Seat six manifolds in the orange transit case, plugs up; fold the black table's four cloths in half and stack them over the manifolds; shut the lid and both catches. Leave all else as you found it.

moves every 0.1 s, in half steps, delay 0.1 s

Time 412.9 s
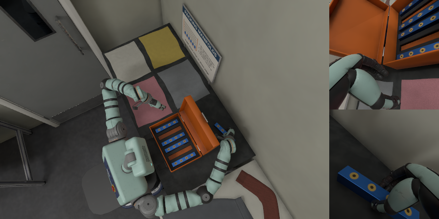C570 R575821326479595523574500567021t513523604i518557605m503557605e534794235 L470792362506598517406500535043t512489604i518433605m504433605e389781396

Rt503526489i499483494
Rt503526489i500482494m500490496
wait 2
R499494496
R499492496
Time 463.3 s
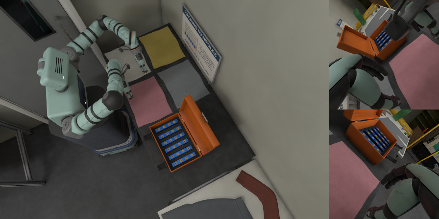C570 R426784383500600500544500410050t512508604i517571605m504571605e426708340 L447770418500600500448500586043t512489604i518433605m504433605e386745488

R498518494 L511522484500502500500
R499528492500502500500t500498500i500502500m500502500 L520534478500504500500t500502500i500498500m500498500
R501536489 L527546472500504500500i500498500
R500542487t500498500i500502500m500502500 L530552469500504500500t500502500i500497500m500497500
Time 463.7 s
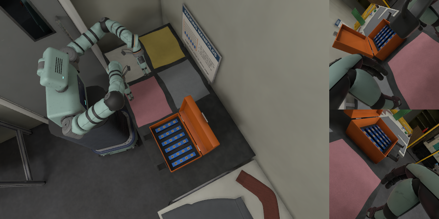C570 R426788382500600500544500410051t512507604i517572605m504571605e428711340 L450775415500600500450500586046t513490604i518432605m504432605e389749485

R500542487502502499500 L529554467499506498500t500502500
R500542487t500498500m500502500 L529556467499506498500t500502500i500498500m500498500
R498544488500502500500i500501500 L529556467501504497500t500502500i500498500m500498500
R498542488t501498500i500502500m500502500 L529556467501504497500t500502500i500498500
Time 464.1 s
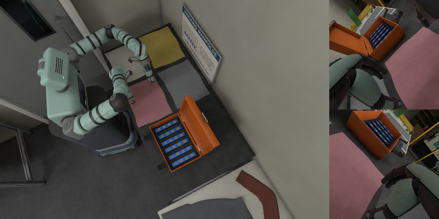C570 R427798380500600500542500409055t512506604i518573605m504573605e431718340 L457788409499600500453500588050t513492604i518429605m504429605e395757478

R501542489 L529556467499504498500t500503500i500498500m500498500
R501542489500502500500t500498500 L531554466499504498500i500498500m500498500
R499540490 L530554469501504497500t500502500i500498500m500498500
R497538492 L527554472501504497500t500502500i500498500m500498500
